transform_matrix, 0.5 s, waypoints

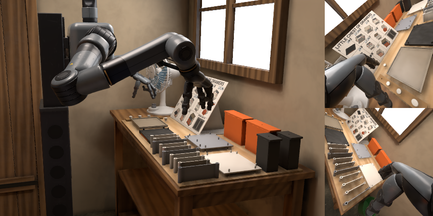R 334 -495 1018, 0 -2 -100, 86 52 -1, 96, tips 17 -13 122, 29 106 123, 6 107 125, -13 40 67. L 381 398 899, 1 -2 -100, -87 49 -2, 96, tips 17 13 122, 29 -106 123, 6 -107 125, -13 -40 67. Base. Camera -106 -1544 1262, 29 93 -21, 96 -29 1
right matrix: -0.515 0.857 -0.001 0.334 0.857 0.515 -0.019 -0.495 -0.016 -0.011 -1.000 1.018; gripper: 0.096; thumb: 0.017 -0.013 0.122; index: 0.029 0.106 0.123; middle: 0.006 0.107 0.125; ring: -0.013 0.040 0.067
left matrix: -0.486 -0.874 0.013 0.381 -0.874 0.486 -0.016 0.398 0.008 -0.019 -1.000 0.899; gripper: 0.096; thumb: 0.017 0.013 0.122; index: 0.029 -0.106 0.123; middle: 0.006 -0.107 0.125; ring: -0.013 -0.040 0.067
base: 0.000 0.000 0.000

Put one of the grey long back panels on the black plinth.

right matrix: -0.578 0.816 -0.001 0.333 0.816 0.578 -0.003 -0.482 -0.002 -0.003 -1.000 1.008; gripper: 0.091; thumb: 0.017 -0.005 0.123; index: 0.029 0.099 0.124; middle: 0.006 0.099 0.125; ring: -0.013 0.040 0.068
